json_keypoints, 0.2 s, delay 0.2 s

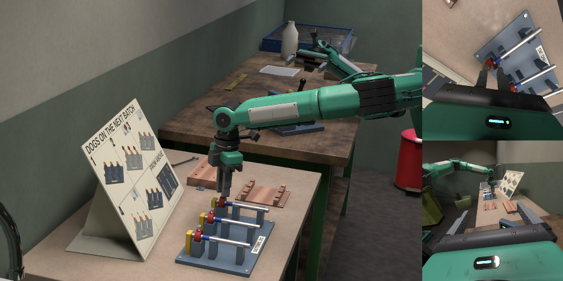R 591 -9 296, -19 98 -7, 98 19 7, 110. L 438 737 97, 1 0 -100, -85 53 0, 21. Base. Camera -425 2154 812, 51 -79 -33, -83 -56 6
{"right": {"points": [613.4, -126.9, 304.8, 527.5, -21.7, 291.5, 654.7, 3.1, 301.0]}, "left": {"points": [437.7, 736.5, 217.5, 420.8, 748.0, 97.4, 456.1, 726.2, 97.5]}, "base": [0.0, 0.0, 0.000]}

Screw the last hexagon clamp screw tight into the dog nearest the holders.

{"right": {"points": [613.4, -127.2, 304.7, 527.5, -22.0, 291.4, 654.8, 2.8, 301.0]}, "left": {"points": [437.9, 736.1, 217.0, 419.2, 729.7, 96.9, 458.2, 743.8, 97.2]}, "base": [0.0, -0.1, 0.000]}
